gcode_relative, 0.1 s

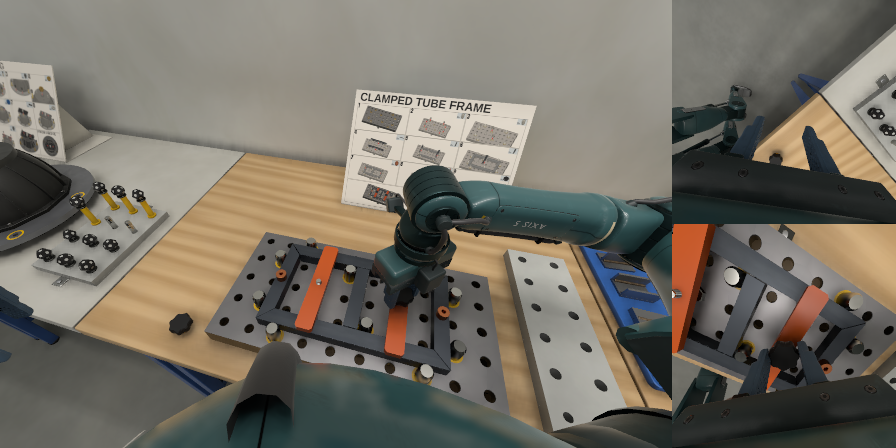R 315 -171 947, 0 0 -100, 28 -96 0, 38. L 342 394 993, 1 0 -100, 99 12 1, 54. Base. Head -11 45. Camera 109 -16 1349, 69 -14 -71, -20 -98 0

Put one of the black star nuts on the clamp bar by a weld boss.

T1 G91 G1 X0.1 Y-0.4 Z-0.1 A0.2 B0.2 C-11.9 S0.4
